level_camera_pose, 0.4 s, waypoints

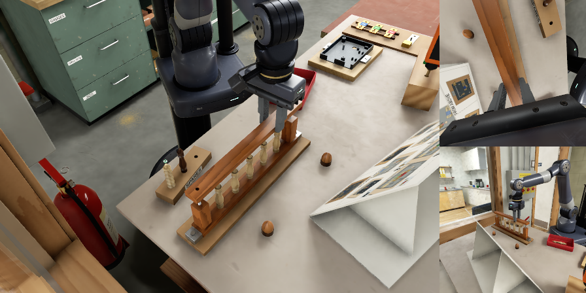R 76 507 551, 0 100 0, -75 0 66, 29. Camera 1561, -5 72 69, 100 7 0
R519627388500600500425500566029

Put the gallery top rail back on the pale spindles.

R519628388500600500424500565000
